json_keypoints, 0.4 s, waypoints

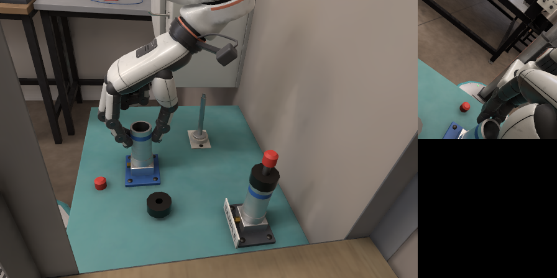R 580 -123 98, 0 1 -100, -98 -17 0, 32, tips 21 39 177, 34 93 178, 9 93 178, -14 59 86, -30 57 78. Camera 663 -579 450, 8 79 -61, 99 -2 11
{"arm": {"points": [580.3, -124.1, 218.1, 606.2, -118.3, 98.2, 554.8, -127.4, 98.1], "thumb": [21.4, 39.1, 176.5], "index": [33.5, 92.6, 177.6], "middle": [8.9, 92.7, 177.8], "ring": [-14.3, 58.6, 85.9], "little": [-30.5, 56.7, 77.7]}}

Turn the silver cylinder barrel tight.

{"arm": {"points": [580.5, -124.6, 217.2, 611.7, -117.5, 97.5, 550.9, -128.5, 97.0], "thumb": [21.2, 33.3, 176.6], "index": [33.8, 99.0, 177.8], "middle": [9.5, 98.8, 177.9], "ring": [-14.2, 58.2, 87.1], "little": [-30.9, 56.5, 77.9]}}
